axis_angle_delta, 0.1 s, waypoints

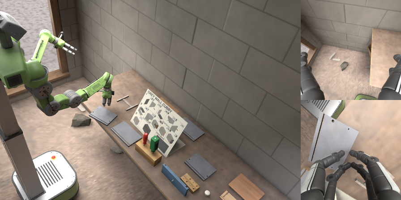R 576 -118 880, -1 4 -100, 72 69 2, 10, tips 18 -22 147, 18 4 147, -18 7 148, -18 -7 148. L 554 402 1120, 70 12 -71, 18 -98 0, 126, tips 18 101 127, 18 -102 128, -18 -102 128, -18 102 128. Base. Camera -258 -1411 2340, 52 52 -67, 75 -65 8

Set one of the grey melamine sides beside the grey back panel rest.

right position: 0.0 0.0 0.0; gripper: 0.3; thumb: 0.0 0.8 0.0; index: 0.0 0.0 0.0; middle: 0.0 -0.3 -0.1; ring: 0.0 0.2 -0.1
left position: 0.0 0.0 0.1; rotation: -0.80 -0.53 -0.28 0.6; thumb: 0.0 0.0 0.0; index: 0.0 0.1 0.0; middle: 0.0 0.1 0.0; ring: 0.0 -0.1 0.0
base: 0.0 0.0 0.0
